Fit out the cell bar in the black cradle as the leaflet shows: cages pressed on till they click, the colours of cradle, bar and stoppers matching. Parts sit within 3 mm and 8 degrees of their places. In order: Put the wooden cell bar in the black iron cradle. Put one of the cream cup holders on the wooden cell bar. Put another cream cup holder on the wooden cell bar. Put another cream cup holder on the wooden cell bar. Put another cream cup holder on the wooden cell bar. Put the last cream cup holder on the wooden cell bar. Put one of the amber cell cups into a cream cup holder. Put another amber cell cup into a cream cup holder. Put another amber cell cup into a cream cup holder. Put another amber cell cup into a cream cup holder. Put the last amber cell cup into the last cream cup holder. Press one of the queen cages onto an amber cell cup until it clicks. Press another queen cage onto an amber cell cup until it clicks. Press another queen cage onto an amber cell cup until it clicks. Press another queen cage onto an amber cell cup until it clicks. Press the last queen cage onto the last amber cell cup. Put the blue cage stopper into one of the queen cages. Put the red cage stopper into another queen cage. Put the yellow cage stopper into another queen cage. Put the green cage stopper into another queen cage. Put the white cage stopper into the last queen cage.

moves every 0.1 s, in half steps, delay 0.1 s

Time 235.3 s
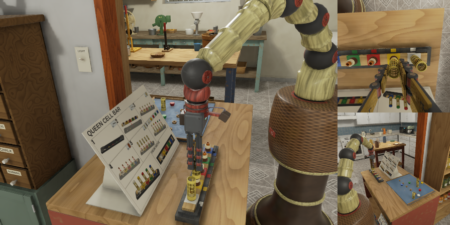C525 R521621411501600501470501405024e596508472

R503508504
R503510504
R501512504
R502512502
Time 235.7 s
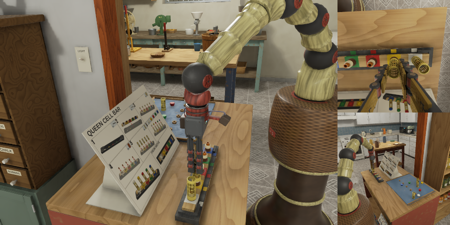C525 R521624411500600500470501405024e595510472

R502510502
R502510502
R503510504
R503512504
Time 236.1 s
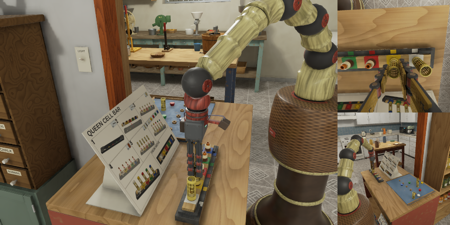C525 R520626411500600500470501405024e595511471

R503512504
R503516504
hold
R503514504
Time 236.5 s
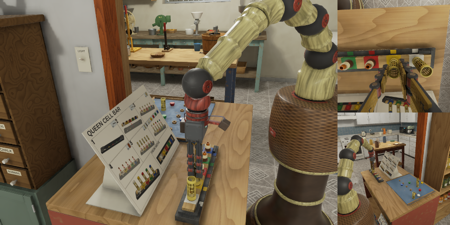C525 R521627411500600500470500405024e594512471

R503502504
R503492504
R503488504
hold
